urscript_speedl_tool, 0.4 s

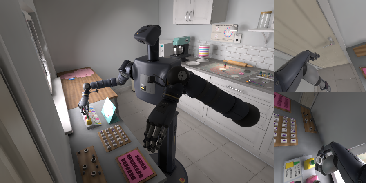R -487 709 1116, 0 100 0, -23 0 -97, 22, tips 16 27 124, 24 64 126, 6 64 125, -10 42 56, -22 42 51. L 44 386 424, 0 100 0, 67 0 74, 96, tips 15 12 123, 21 -106 124, 4 -106 125, -13 -107 122, -28 -104 102. Base. Camera 860, -3 44 90, 100 7 0

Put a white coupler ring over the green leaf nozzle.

speedl(in_tool([0.000, 0.003, 0.063, 0.00, 0.00, 0.00]), a=5) # right
rq_move(235) # right
set_thumb([0.000, 0.000, 0.000]) # right
set_index([0.000, 0.000, 0.000]) # right
set_middle([0.000, 0.000, 0.000]) # right
set_ring([0.000, 0.000, 0.000]) # right
set_little([0.000, 0.000, 0.000]) # right
speedl(in_tool([0.000, 0.000, 0.000, 0.00, 0.00, 0.00]), a=5) # left
rq_move(0) # left
set_thumb([0.000, 0.000, 0.000]) # left
set_index([0.000, 0.000, 0.000]) # left
set_middle([0.000, 0.000, 0.000]) # left
set_ring([0.000, 0.000, 0.000]) # left
set_little([0.000, 0.000, 0.000]) # left
set_base([0.000, 0.000, 0.000])
